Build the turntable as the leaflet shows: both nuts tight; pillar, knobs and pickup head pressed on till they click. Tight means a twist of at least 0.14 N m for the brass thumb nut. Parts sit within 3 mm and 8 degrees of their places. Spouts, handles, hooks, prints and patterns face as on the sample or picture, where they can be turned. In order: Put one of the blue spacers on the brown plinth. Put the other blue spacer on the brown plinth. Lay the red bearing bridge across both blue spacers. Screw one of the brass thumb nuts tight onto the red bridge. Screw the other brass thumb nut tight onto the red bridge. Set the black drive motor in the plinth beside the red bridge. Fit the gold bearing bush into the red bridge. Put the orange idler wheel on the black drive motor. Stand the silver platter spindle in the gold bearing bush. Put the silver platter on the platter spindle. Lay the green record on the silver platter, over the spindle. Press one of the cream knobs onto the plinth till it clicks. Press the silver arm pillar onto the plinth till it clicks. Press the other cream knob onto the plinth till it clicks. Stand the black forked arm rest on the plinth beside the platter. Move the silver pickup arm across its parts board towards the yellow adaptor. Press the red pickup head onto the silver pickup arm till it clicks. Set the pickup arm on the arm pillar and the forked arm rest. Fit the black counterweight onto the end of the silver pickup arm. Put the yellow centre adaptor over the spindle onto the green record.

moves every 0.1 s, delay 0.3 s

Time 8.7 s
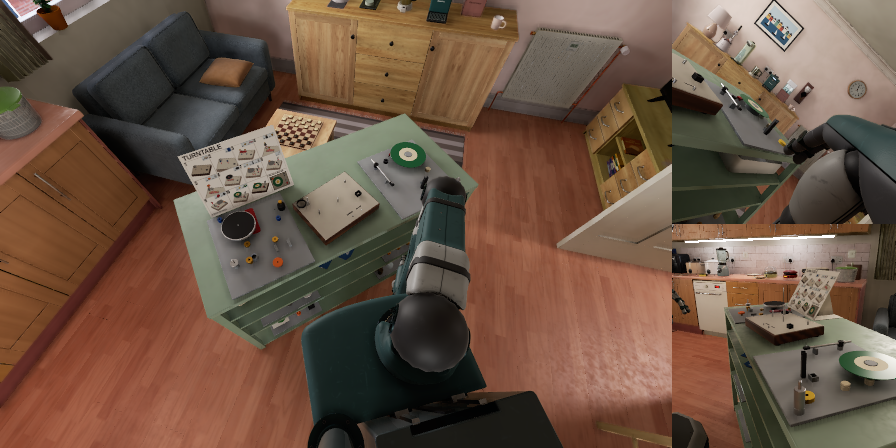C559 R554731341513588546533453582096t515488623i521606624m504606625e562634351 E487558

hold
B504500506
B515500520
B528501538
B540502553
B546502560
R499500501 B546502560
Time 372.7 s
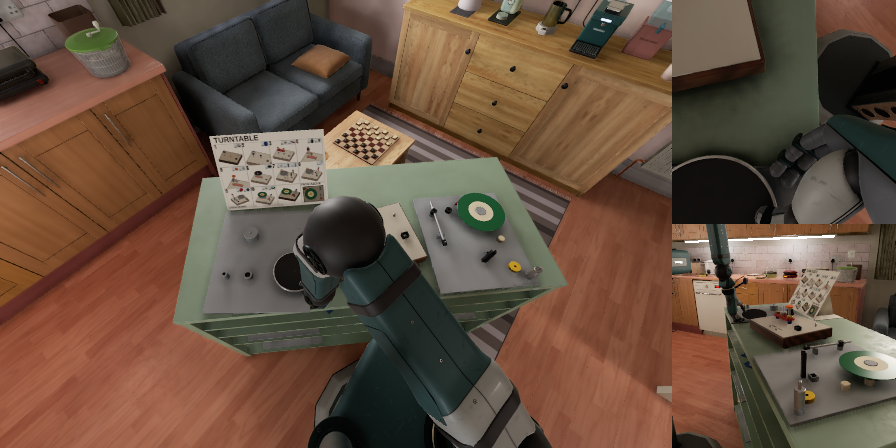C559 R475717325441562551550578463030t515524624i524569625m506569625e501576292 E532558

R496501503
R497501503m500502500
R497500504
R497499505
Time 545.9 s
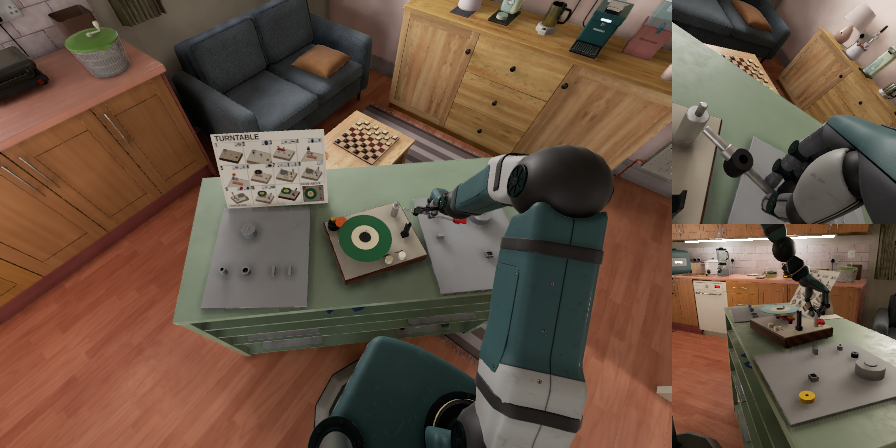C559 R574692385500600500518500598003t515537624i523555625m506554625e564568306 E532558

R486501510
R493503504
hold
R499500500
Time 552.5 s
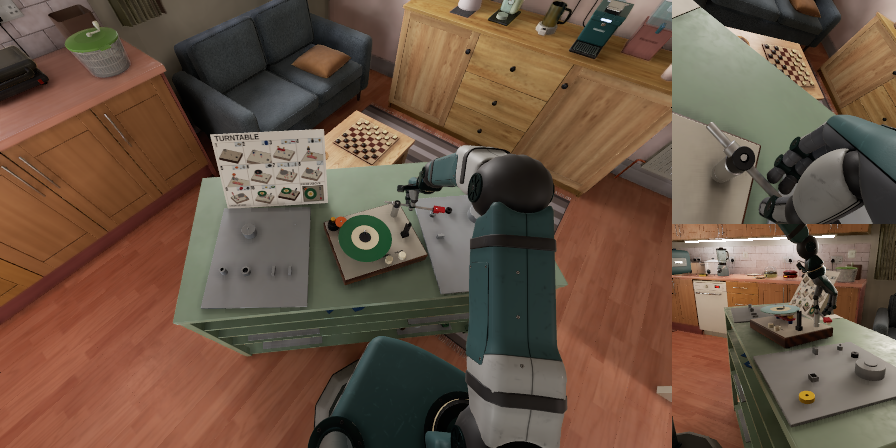C559 R564697393498597475509525596013t516533625i524561625m507561625e559579313 E532558

R501503502482502502500
R501502500486502502500
hold
R500499500499500500500
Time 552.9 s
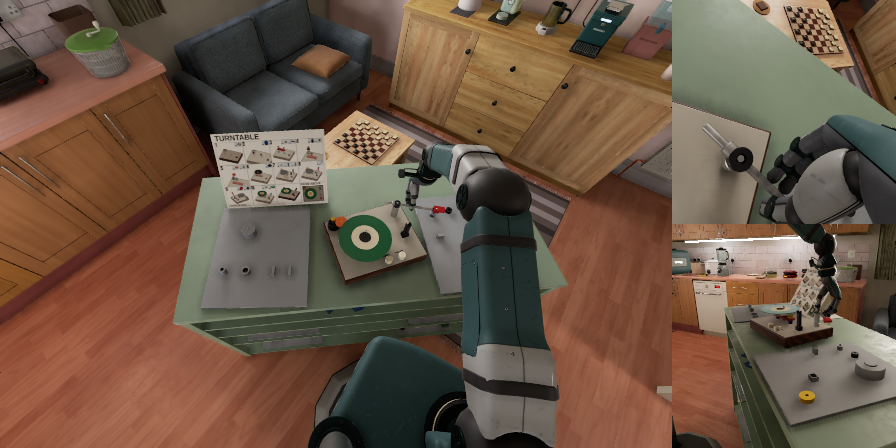C559 R564697393493585448511552585013t516533625i524561625m507561625e560597319 E532558

R500498500500500500500
R500500500
hold
Rt500506500i500496501m500495500
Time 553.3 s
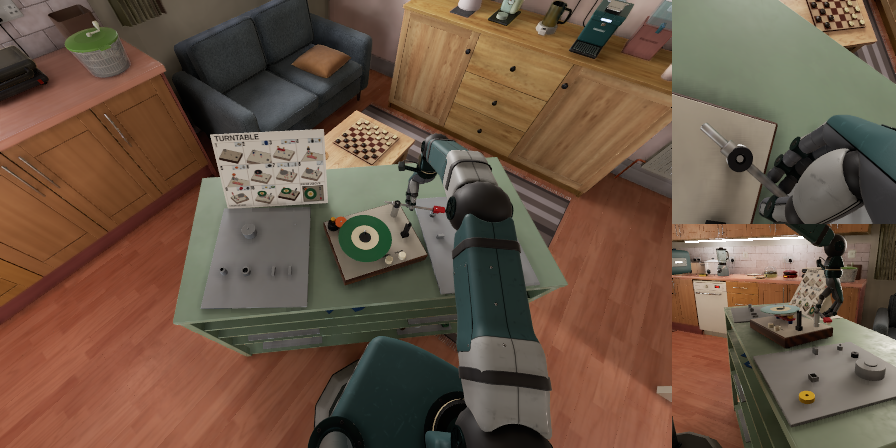C558 R564697393491580441512560579013t516533625i524561625m507561625e560602320 E532558

hold
Rt499506500i500495500m500494500
Rt499502500i500493500
Rt500501499i500493499m500500499
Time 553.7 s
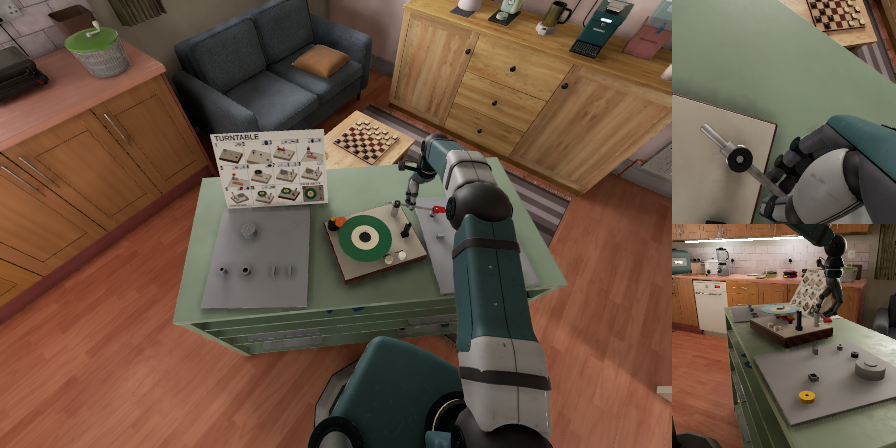C559 R564698393491580441512560579012t516534625i524561625m507560626e560602320 E532558

Rt500506498i499497499m500498499
Rt501511497i499497498m499496498
Rt501515496i498496498m499494498
R500498499500502500500t501513496i499495498
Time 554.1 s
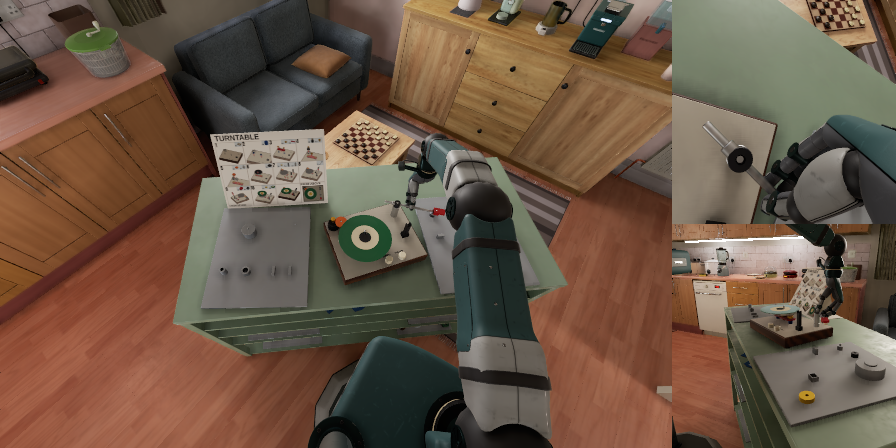C559 R564698393491580441512560579005t515535625i525555627m507556625e561601320 E532558

R500495498500506500500
R500494496499510500500i499494497m500494497
R500495494499514500500
R500497493499517500500
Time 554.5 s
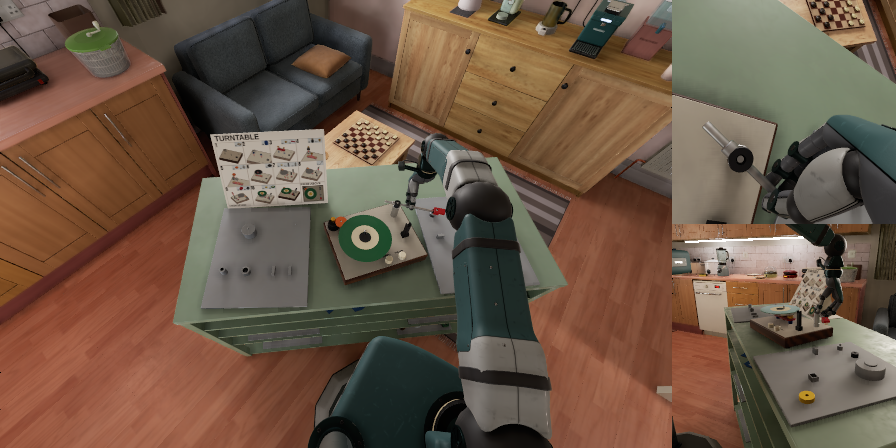C559 R564697392490580441514560579003t515538625i524556626m506556626e561600320 E532558

R499497493499518500500
R499498492499518500500
R498499493499518500500
R497499493498518500500
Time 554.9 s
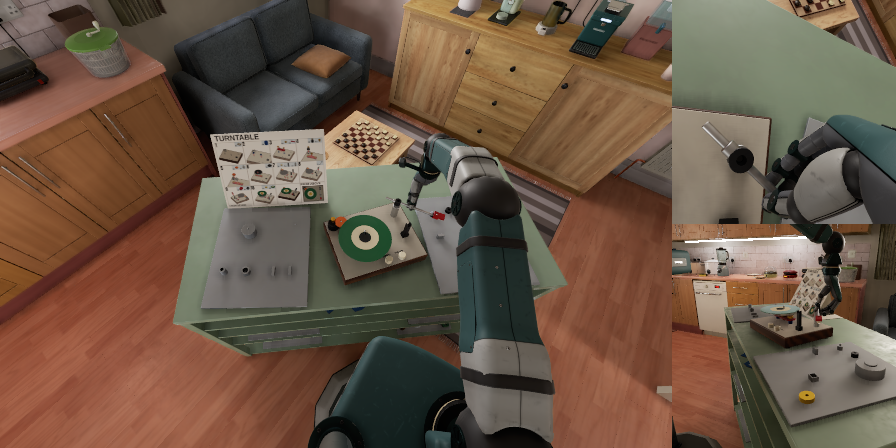C559 R563695390477579443530561573003t515538625i524555625m507556625e561595319 E532558

R497499493498518500500
R497500493499517500500
R497500494499517499500
R496500494499516499500
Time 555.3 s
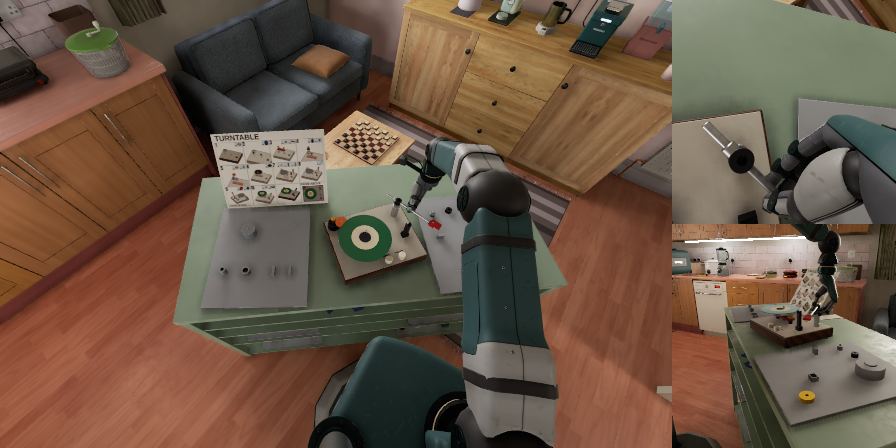C559 R562695387463578450549562561003t515538625i524555625m507556625e561590317 E532558

R497499496499513499500
R498500497499510500500
R498500497499507500500
R499500498500504500500
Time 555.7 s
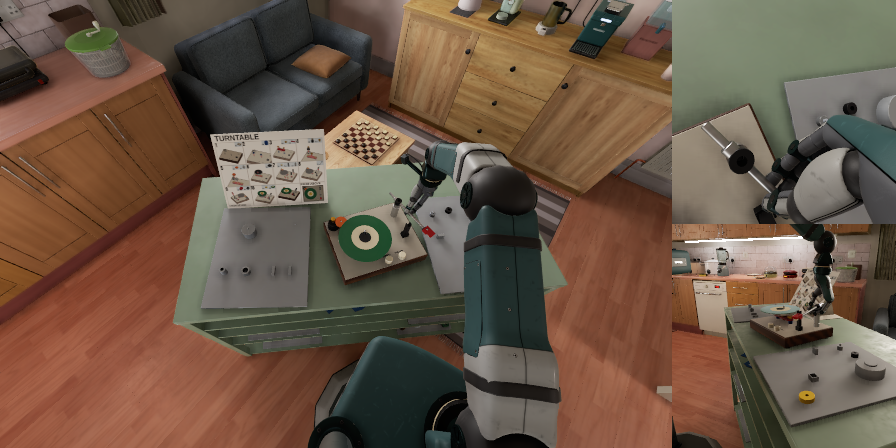C559 R560695385452578460563563546003t515538625i524555625m507556626e561587316 E532558

R500500499500502500500
hold
hold
R500499500496502500500
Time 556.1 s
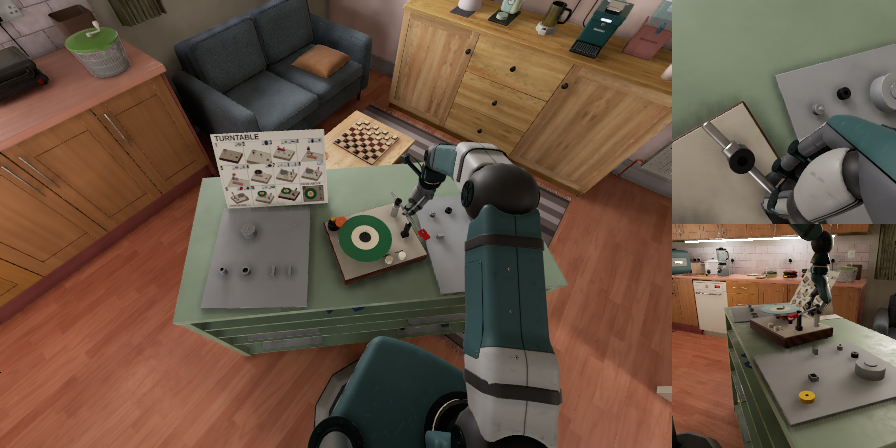C559 R559695384449578464567563540003t515538625i524555625m507557626e560586316 E532558

R499498500493504500500
R498499499491505500500
R498499499491506500500
R498499498494509499500t503512496i499496499m499493497
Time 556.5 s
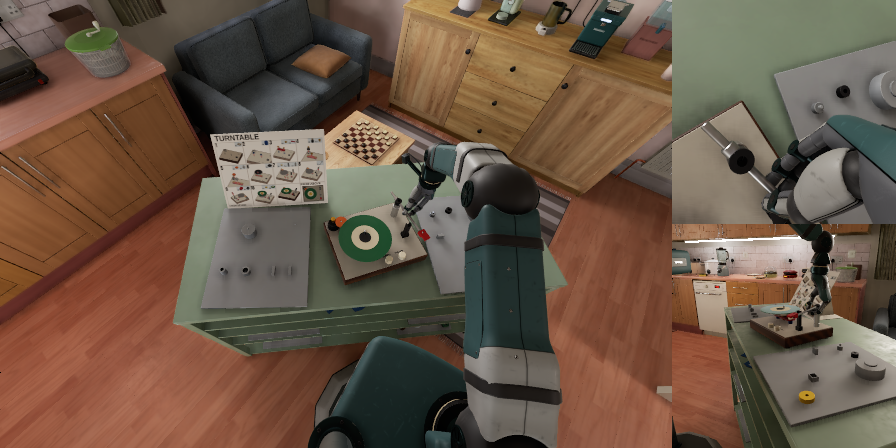C558 R559695384448576462568564536003t515538625i524555625m507557626e560588317 E532558

R497499496498511498500
R497499496500508498500
hold
hold
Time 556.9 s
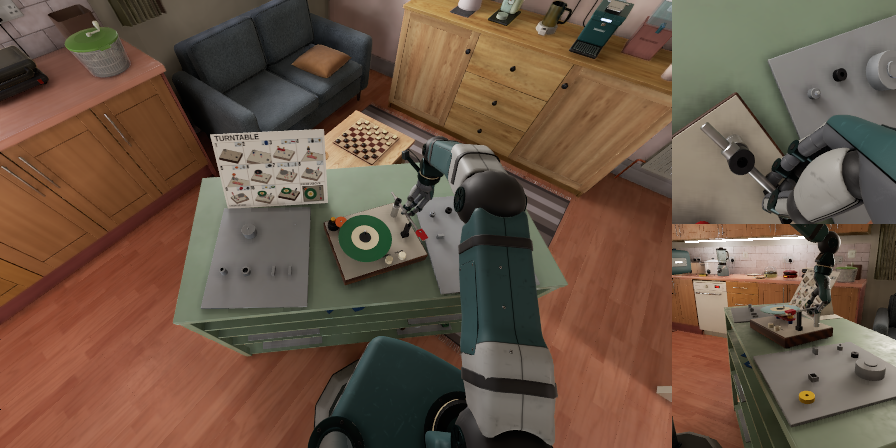C559 R558694383444573461571567521003t515538625i524555625m506557626e560591317 E532558

hold
R500500499
R500501499
R500503499
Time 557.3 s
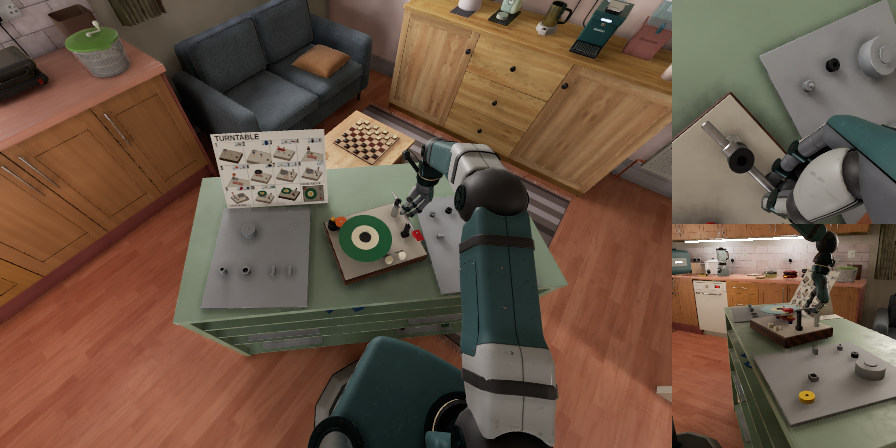C559 R557694383443573464573566518003t516538625i524555625m506557626e560590317 E532558

R500505500
R500506500
R500506499
R501505499
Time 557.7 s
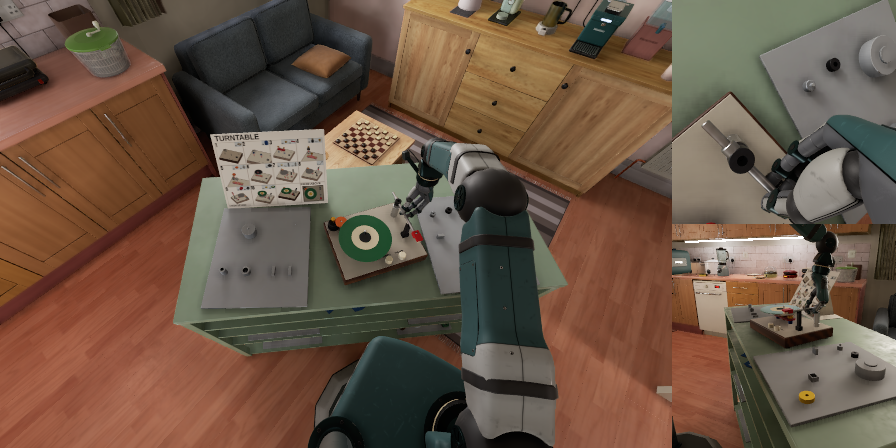C559 R557695383443574464573566518003t516538625i524555625m506557626e560591318 E532558

R501504499
R500503499
Rt501512496m500493497
hold
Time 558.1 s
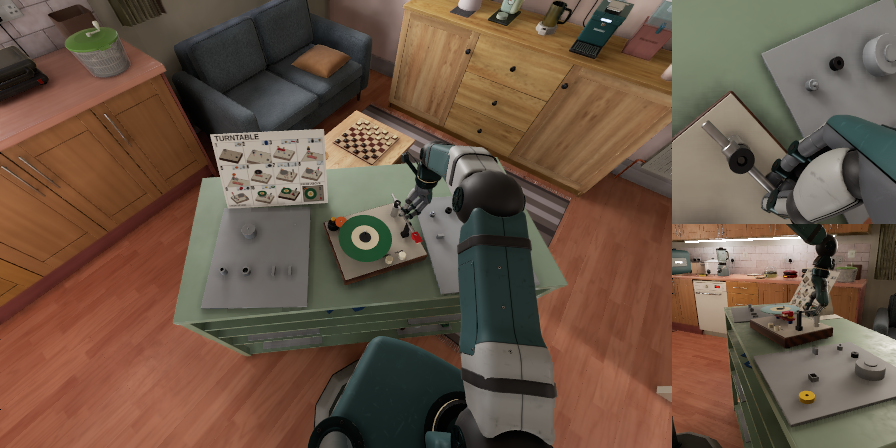C559 R557697383443574464573566518003t516538625i524555625m506556625e560593318 E532558

hold
R500500500
hold
hold
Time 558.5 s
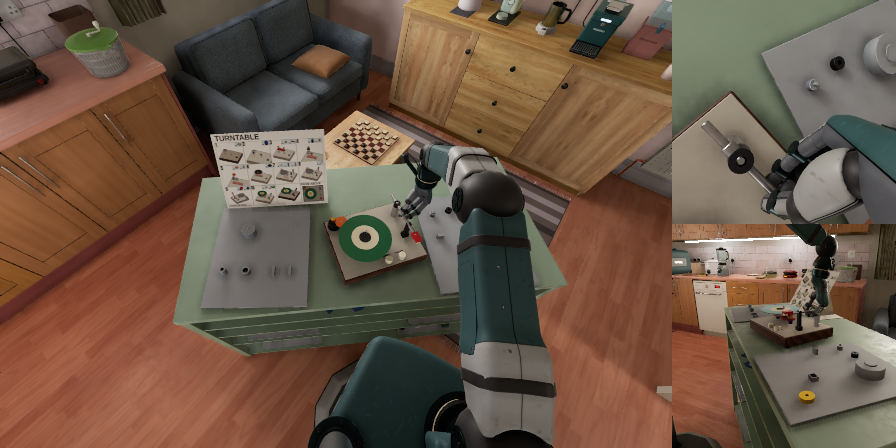C559 R557697383443574464573566518003t516537625i524554625m507555625e560593318 E532558

hold
R500500500
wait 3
Rt501509497i499498499m499496498
Rt500503500i500499500m500499500
Rt500499500i500501500m500501500
Rt500497500i500503500m500503500
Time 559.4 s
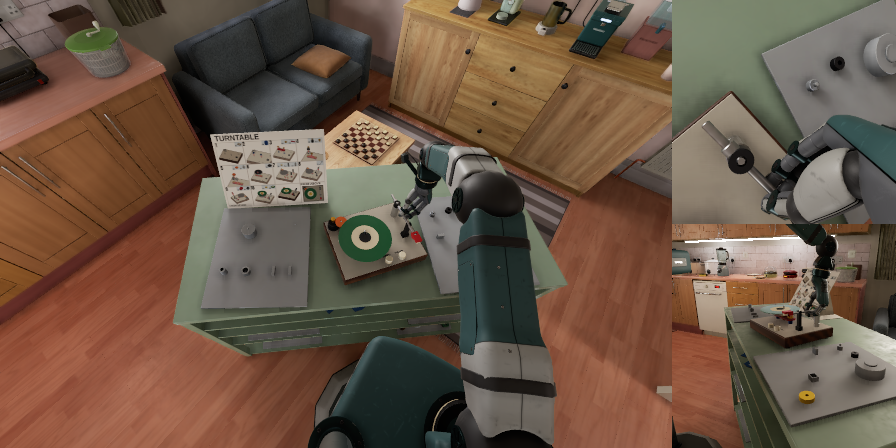C559 R557697383443573464573566518003t515537625i524555625m507555625e560593318 E532558

Rt500495500i500506500m500505500
Rt500493499i500508500m500508500
Rt500495499i500506500m500505500
Rt500498499i500503500
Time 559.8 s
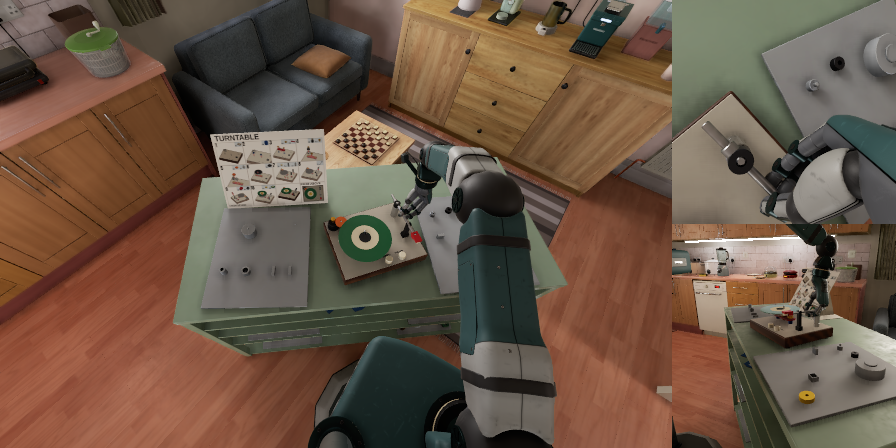C559 R557697383443573464573566518009t515534625i524558625m507558625e560593318 E532558

hold
Rt500501500
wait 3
Rt500495501i500507502m499496497
Rt500481503i498522503m498484484
Rt500467501i497533501m499480466
Rt500464498i493533497m501487459
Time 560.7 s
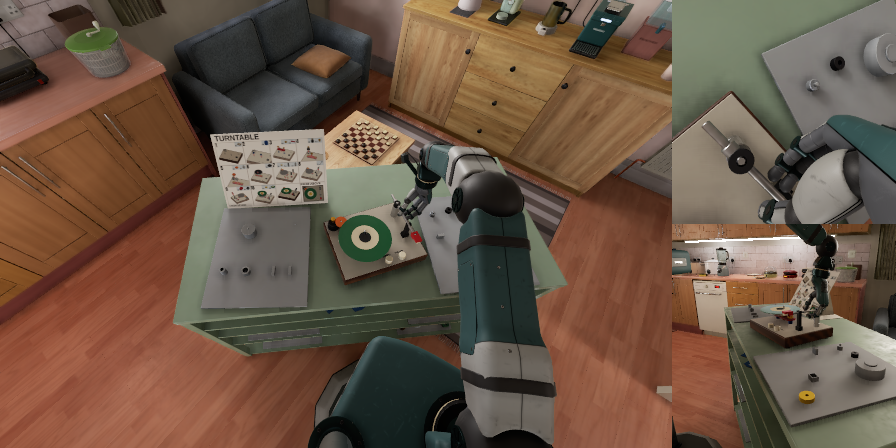C559 R557697383443573464573566518018t515530624i524563625m507563625e560593318 E532558

Rt500475496i494522495m501494470
Ri495510497
Rm500499494
Rm500501495
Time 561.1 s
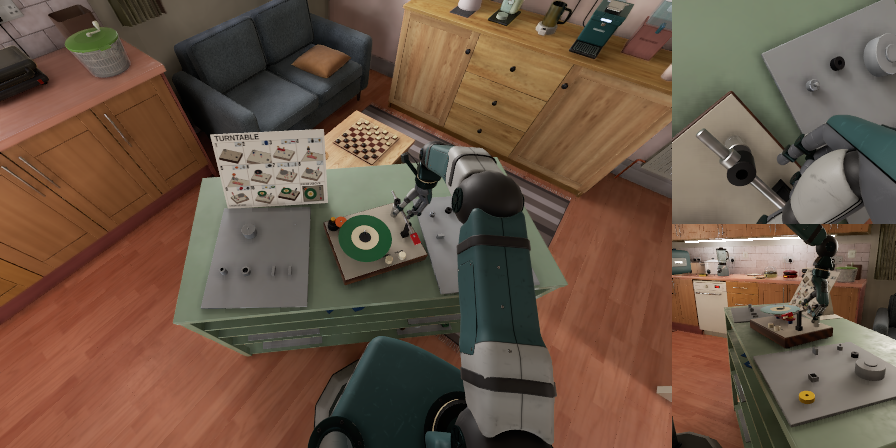C559 R557697383443573464573566518060t515496625i519599626m506543586e560593318 E532558

R501499500501499500500t500507501i499493501
R503496500502496501500t500511501i499484501
R505494501504493501500t500514501i499485501
R507494502507489501500t500512500i500488500
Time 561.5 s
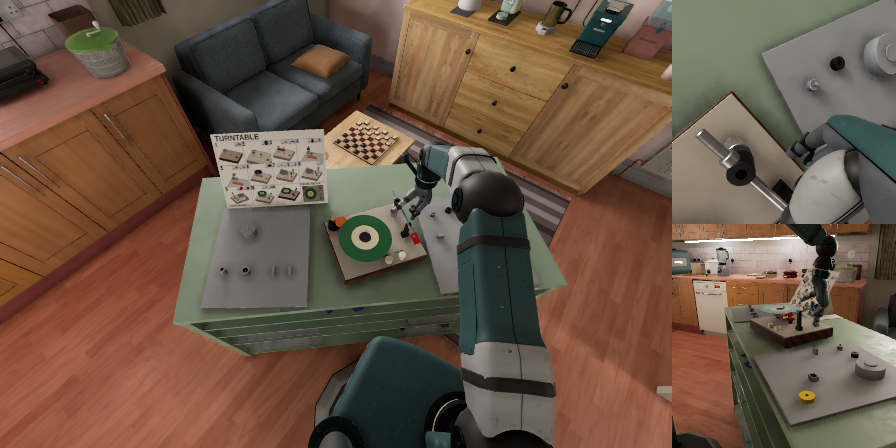C559 R557697383443574464573566518070t515489623i516605624m506543576e560592318 E532558

R509495503509486501500t500511500i500488500
R510496504510485500500t500512500i500488500
R510497504510485500500t500512500i500488500
R509498504510485499500t500511500i500495500
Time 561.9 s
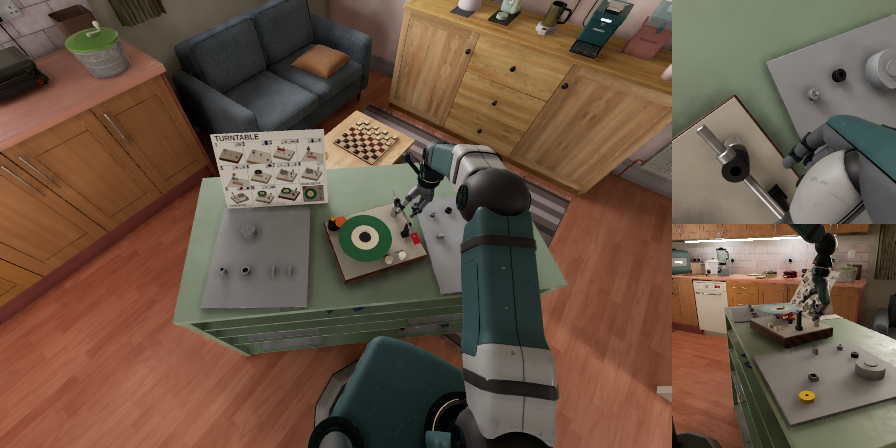C559 R559695384447576462569565533046t515504625i515587625m506544575e561588316 E532558

R509497504510484498500t500509500i500495500
R509498503509484498500t500499500i500496500m500500499
R509498503509485497500t501503499i501491499m500500498
R509499503509485496500t500501500i500498500m501500500
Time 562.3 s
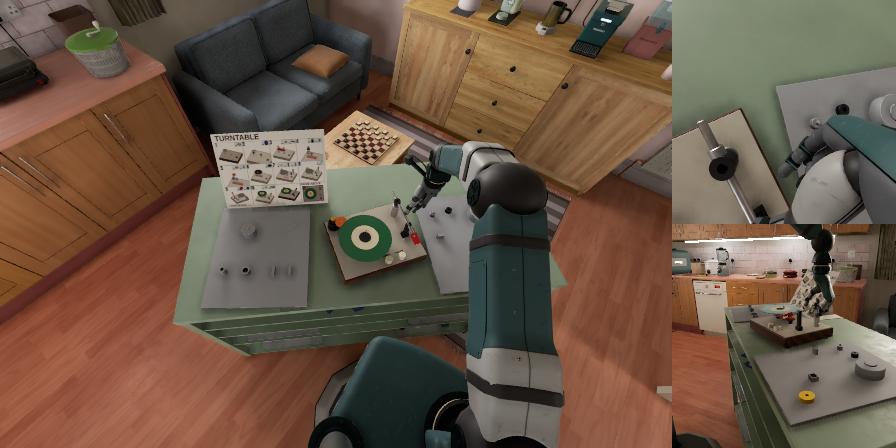C559 R564694386456582463559557557027t515518625i515575625m506543575e563583314 E532558

R509499504509485496500t500507499i500496499m500500499
R509499504509485495500t500499500i500502500m500500501
R509500503509484494500t500501500i500502500
R509500503509485494500
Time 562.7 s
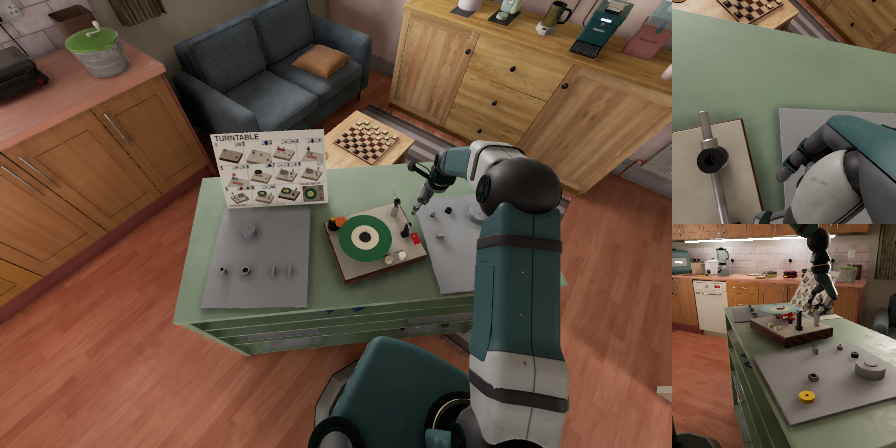C559 R568694387469589465546546576021t515520624i516569625m506543573e564579313 E532558

R509500503508485493500
R509500503508485493500
R509501503508486492500
R509501502508486492500
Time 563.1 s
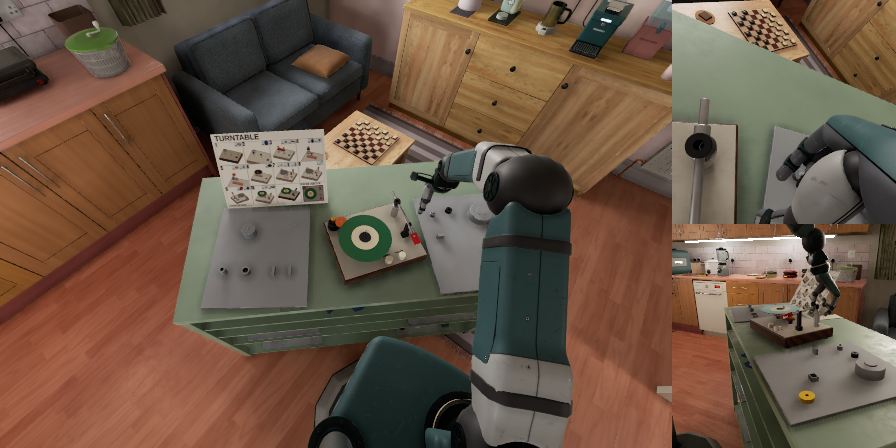C559 R573694389484595472530531590020t515522624i516571625m506543574e565577311 E532558

R509501502508486491500
R509501503508486491500
R509502503508487490500
R509503503508487490500
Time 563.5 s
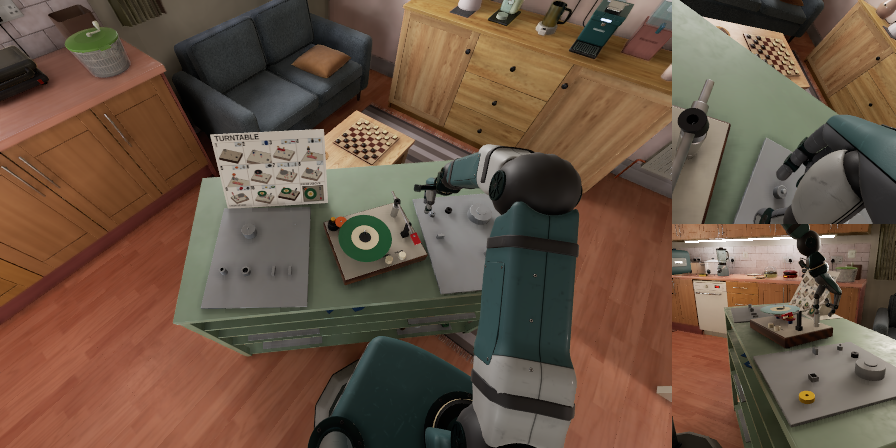C559 R577694391501598482512518598020t515522624i516571625m506543574e565575310 E532558

R509504502507487489500
R509504502507488489500
R510504502507488488500
R510504502507488487500
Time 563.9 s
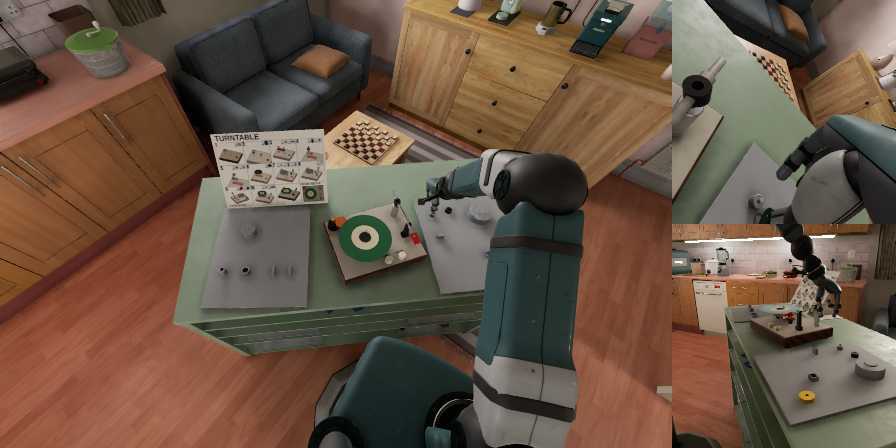C559 R582695393519598496494505600020t515522624i516571625m506543574e566575310 E532558

R510505502507489487500
R510506503507489487500
R510507503507490486500
R510508503506490486500
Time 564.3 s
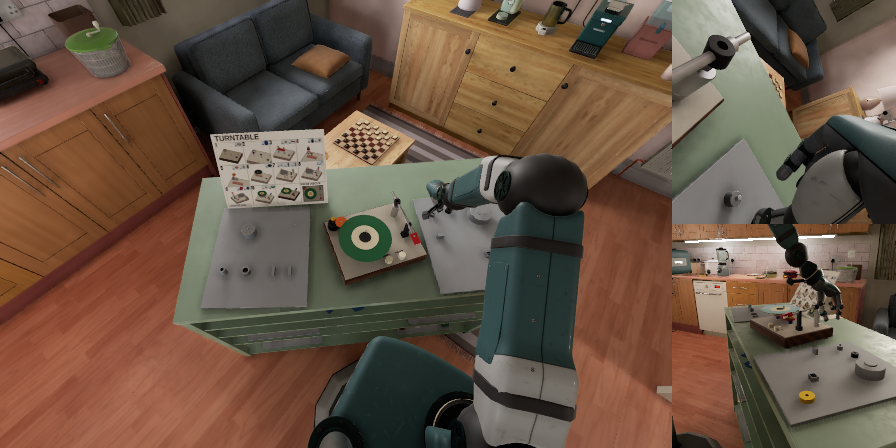C559 R586697394536593511476498597020t515522624i516571625m506543574e567577311 E532558

R510509503506491486500
R511512504506491485500
R512514504506491484500
R513519505506492485500
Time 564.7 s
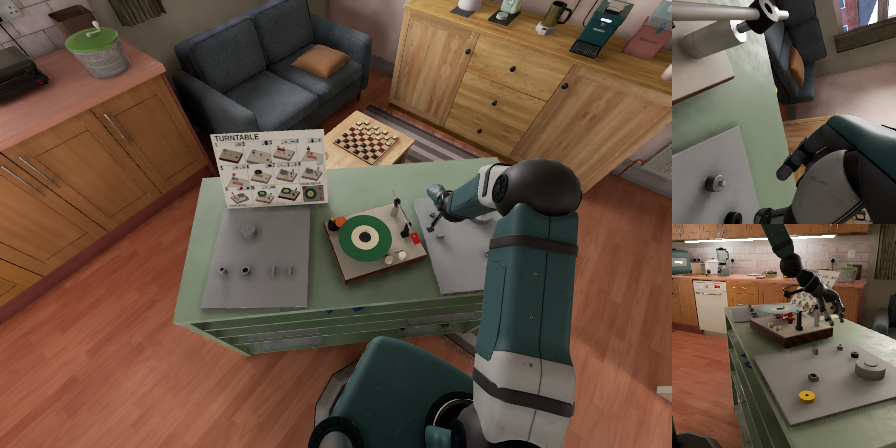C559 R591700396551582526460496592020t515522624i516571625m506543574e569581313 E532558

R514524505506494486500
R513528505504496489500
R511529505502498493500
R507524504
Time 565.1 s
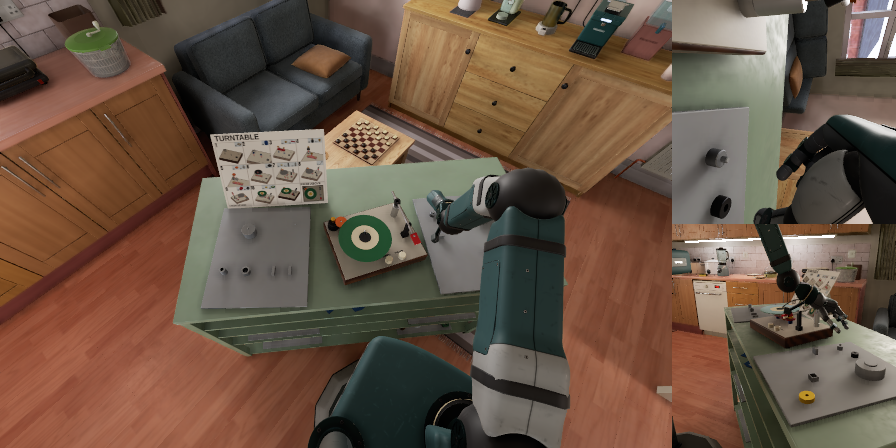C559 R597706399564566540449498586020t515522624i516571625m506543574e571593316 E532558

R504517502501500499500
R501508501
hold
R500500500
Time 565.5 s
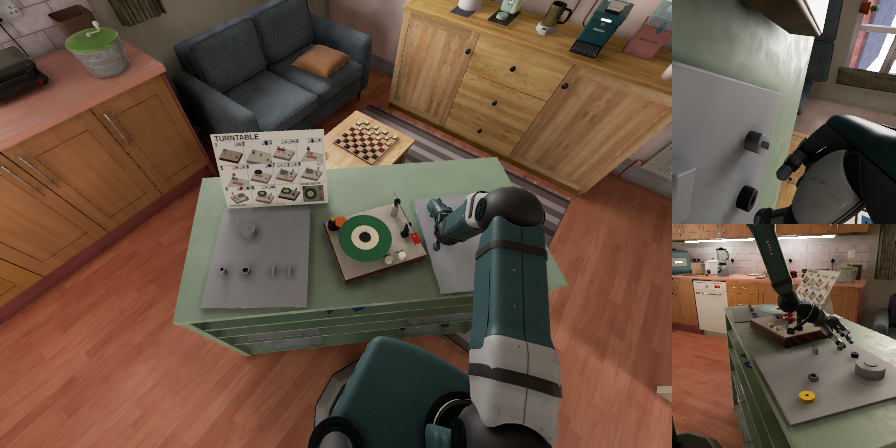C559 R601717401569559543446500584020t515522624i516571625m506543574e573604318 E532558

hold
R502501501
R507505506500501500500
R512509510500502500500
R512510509
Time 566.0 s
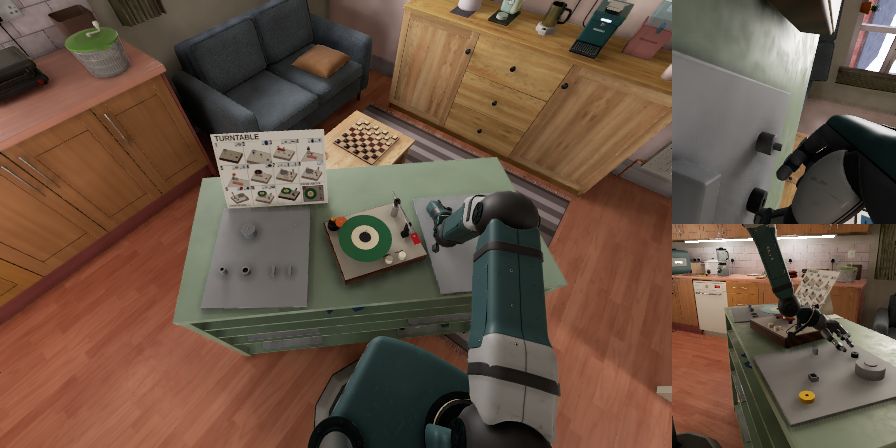C559 R602718401569558543447500585020t515522624i516571625m506543574e573605318 E532558

R509508506500501500500
R505504503
hold
hold
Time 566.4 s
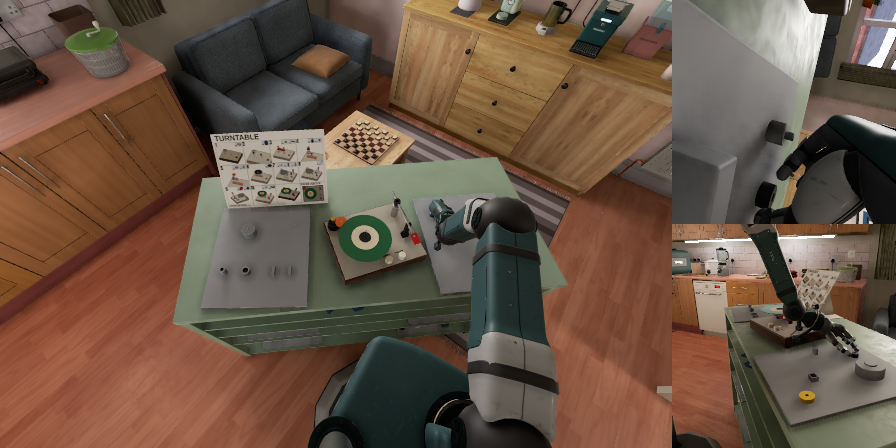C559 R606722405570558542448500586020t515522624i516571625m506543574e575611318 E532558

Rt500501500
Rt500505500i500496500
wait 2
Rt500504500i500496500
Ri499496500
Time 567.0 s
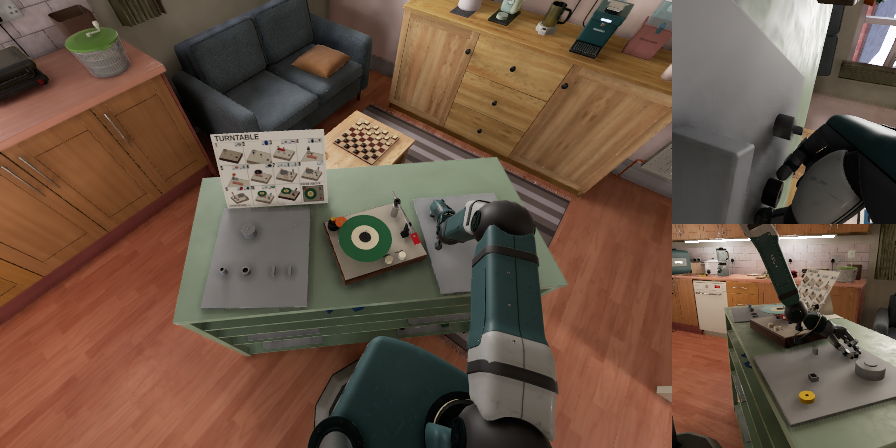C559 R607723405570558542449500586017t515525624i516570625m506543574e575612318 E532558

Rt499503500
Rt500504500i500496500
Rt500502499i500498499
Rt501505498i501494498m500500498
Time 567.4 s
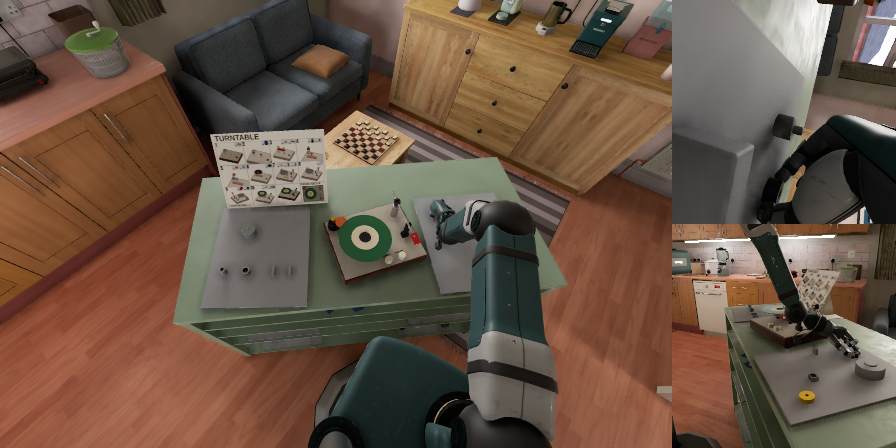C559 R607723405570558542449500586011t516529624i515566625m506543574e575612318 E532558

Rt501508498i502491498m500500497
Ri501492498m500500497
Rm500500497
R500499500t500508498m500500497
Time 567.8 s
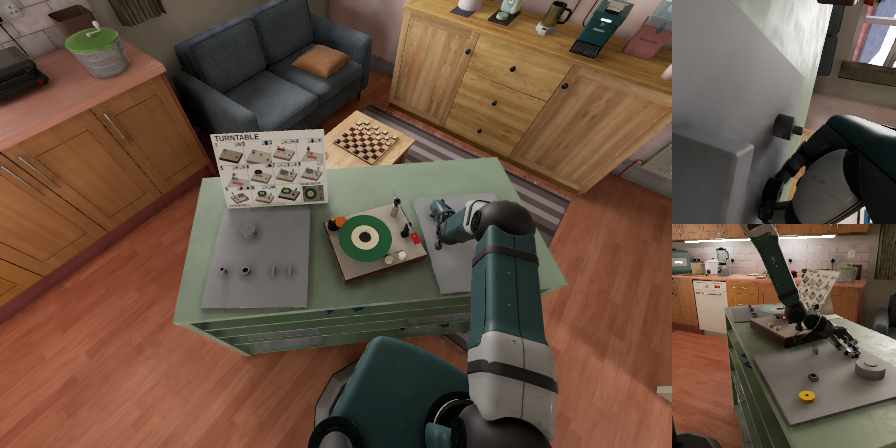C559 R607723405570558542449500586009t516530624i515564625m506543573e575612318 E532558

R500497500m500500497
R499489500500500501500m500500497
R499479500500501502500
R495474501500503507500i501492498m500500497
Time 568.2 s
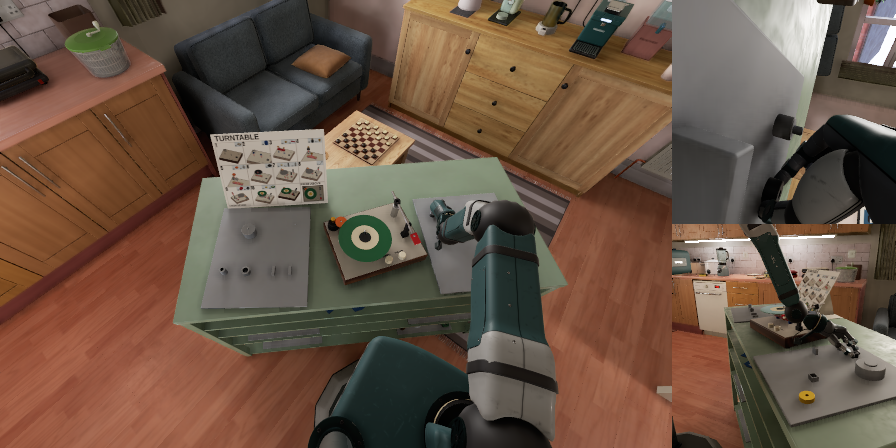C559 R607722405570558542449500586009t515530624i515564625m506544569e575611318 E532558

R491475502500505512500
R488480503501507515500m500500497
R487485503501508517500
R487488503500508517500
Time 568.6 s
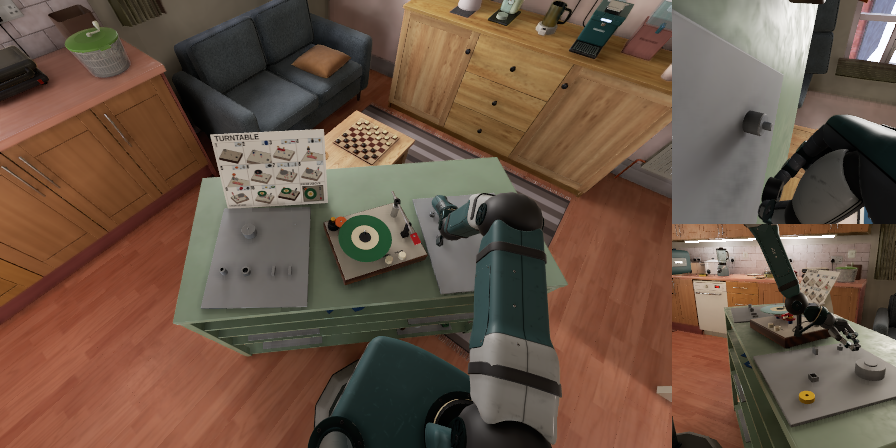C559 R605714405567563540451496587009t515530624i515564625m506544566e574601317 E532558

R487489503500508517500m500501499
R487491503500509516500
R487491503500509516500
R487492503500509516500
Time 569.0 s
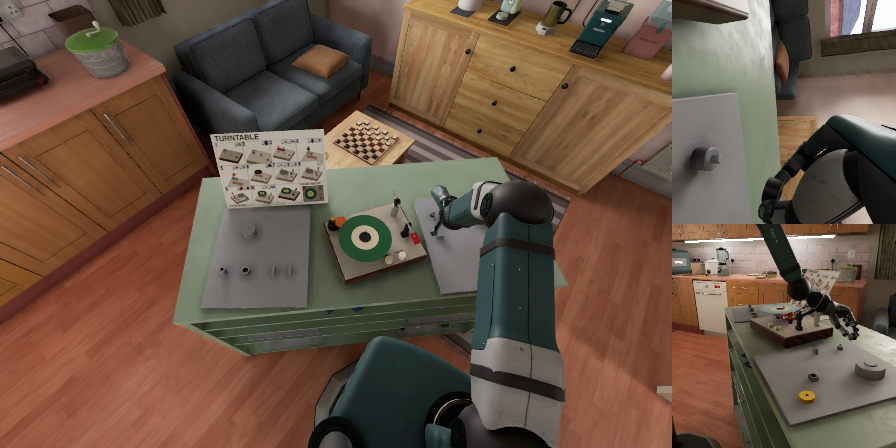C559 R599708407554578533464485592009t515530624i515564625m506544564e572595316 E532558

R487492503500509516500
R487493503499509516500
R487493503499510516500
R487494502500510515500
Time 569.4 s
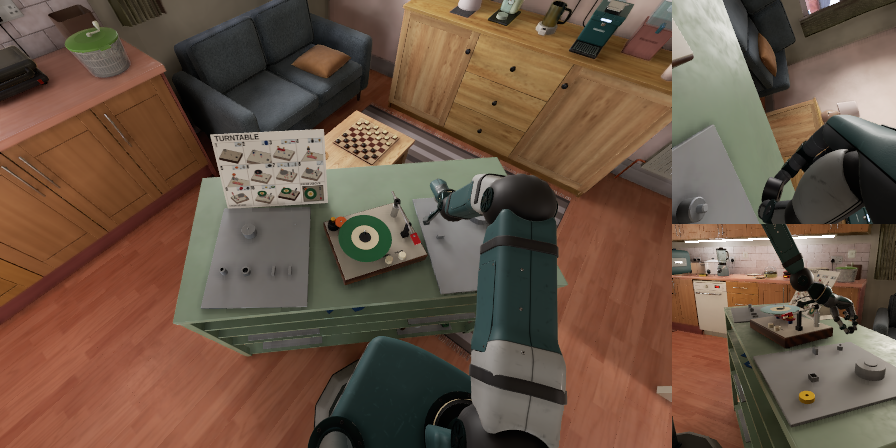C559 R593705408537589527482478596009t515530624i515564625m506545563e570591316 E532558

R487495502500510515500
R487495502499510515500
R487494503499511515500
R487494502499511515500
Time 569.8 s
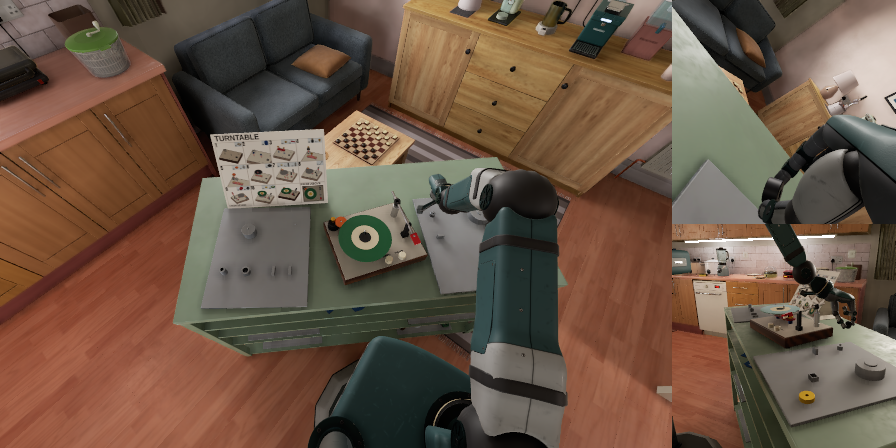C559 R587702408519596522502477597009t515530624i515564625m506545563e568588315 E532558

R487495502499511515500
R487496502499511514500
R487496502498511514500
R487496502498511514500
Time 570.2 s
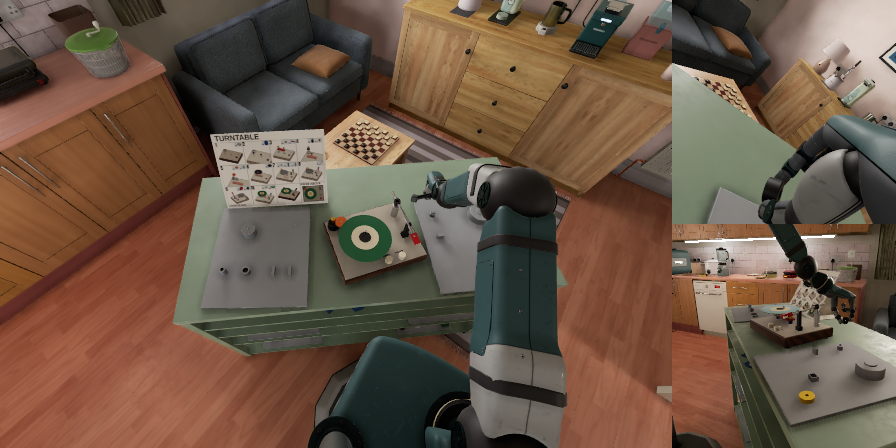C559 R580700409500598519523481596009t515530624i515564625m506545563e566587315 E532558

R487496502498512514500
R487496501498512514500
R487496501498512513500
R486497501498512513500
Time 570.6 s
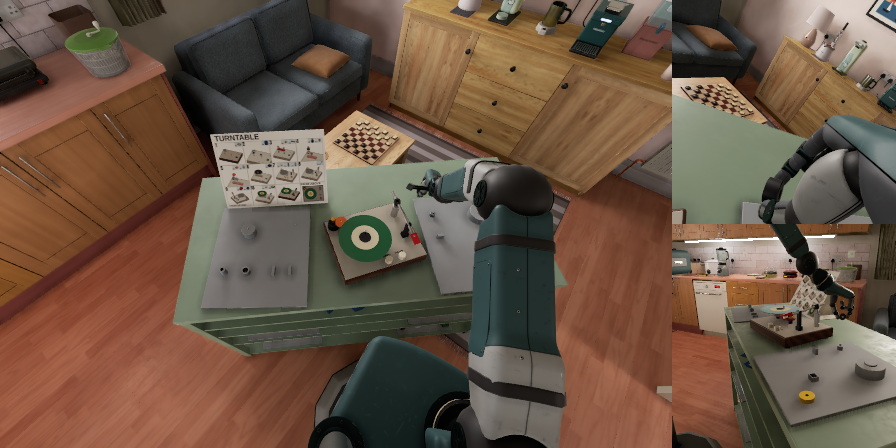C559 R574699410483597518542491590009t515530624i515564625m506545563e564586315 E532558

R486497501498513513500
R487497501498513513500
R487498500498513513500
R486498500497513513500
